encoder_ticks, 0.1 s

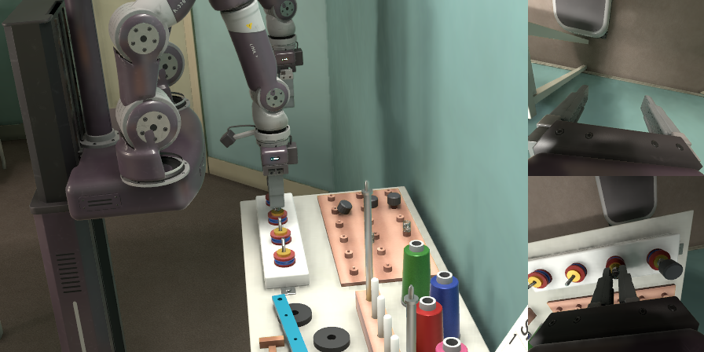R joints -13 2 37 126 -1 16 15, 288 -135 59, -1 0 -100, 2 100 0, 15. L joints 23 10 22 114 0 35 -23, 357 315 121, 0 0 -100, 0 100 0, 94. Torso joints 669. Base. Camera 198 -1622 776, 4 91 -41, 99 -8 -7
1897,2066,2472,3482,2042,2226,2217,15,2309,2157,2299,3341,2047,2442,1788,94,669,0,0,2048

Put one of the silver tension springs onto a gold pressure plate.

1896,2067,2479,3484,2036,2212,2222,30,2309,2158,2299,3341,2047,2442,1788,94,669,0,0,2048
